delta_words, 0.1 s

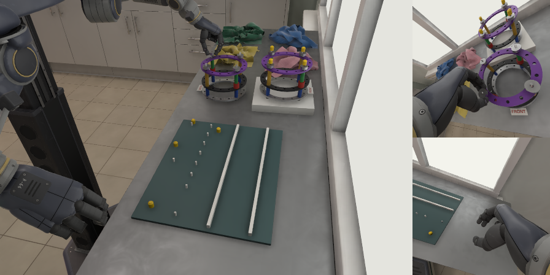R -220 409 334, 11 94 33, 94 0 -33, 32, tips 15 23 125, 24 70 126, 7 70 125, -10 40 66, -21 39 60. L 1 493 1183, 0 100 0, -99 0 -15, 18, tips 15 -29 124, 24 -61 125, 7 -63 126, -10 -43 56, -22 -42 51. Base. Camera 641, -3 62 79, 100 4 0

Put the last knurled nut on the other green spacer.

R right 0 tipaway 0 open 1t500500500i500501500m500500500r500500500l500500500 L down 5 close 15t501488497i499505498m499507498r500500500l500500500 B500500500
